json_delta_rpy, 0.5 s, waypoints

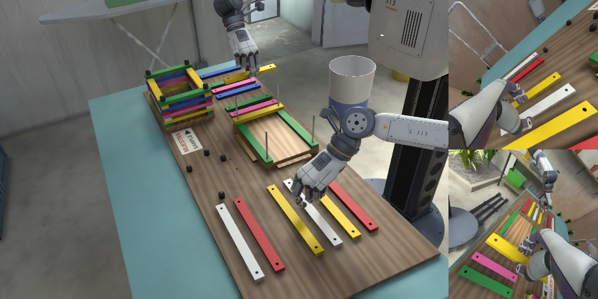R 454 -286 172, 0 0 -100, 10 99 0, 19, tips 15 30 124, 24 64 125, 6 63 125, -10 43 56, -22 42 51. L 571 189 65, 0 0 -100, -99 10 0, 36, tips 15 -21 124, 24 -72 125, 6 -72 125, -10 -40 66, -21 -39 59. Base. Camera 999 694 756, -31 -72 -63, -88 46 -10

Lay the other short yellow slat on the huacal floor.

{"right": {"position": {"x": 26.4, "y": 191.8, "z": 7.1}, "rotation": {"roll": 0.3, "pitch": -0.1, "yaw": 0.0}, "grip": 0.04, "thumb": {"thumb_x": 1.1, "thumb_y": 17.4, "thumb_z": -5.9}, "index": {"index_x": -1.3, "index_y": -9.3, "index_z": -2.7}, "middle": {"middle_x": -0.3, "middle_y": -9.7, "middle_z": -4.0}, "ring": {"ring_x": -0.3, "ring_y": -0.6, "ring_z": 0.1}, "little": {"little_x": 0.5, "little_y": -0.4, "little_z": 0.8}}, "left": {"position": {"x": 0.2, "y": -0.1, "z": 0.6}, "thumb": {"thumb_x": -0.3, "thumb_y": -0.2, "thumb_z": 0.1}, "index": {"index_x": 0.0, "index_y": -0.4, "index_z": 0.8}, "middle": {"middle_x": 0.0, "middle_y": 0.1, "middle_z": 0.0}, "ring": {"ring_x": 0.0, "ring_y": 0.1, "ring_z": 0.0}, "little": {"little_x": 0.2, "little_y": 0.0, "little_z": 0.0}}, "base": {"forward": 0.0, "left": 0.2, "turn_left": 0.0}}
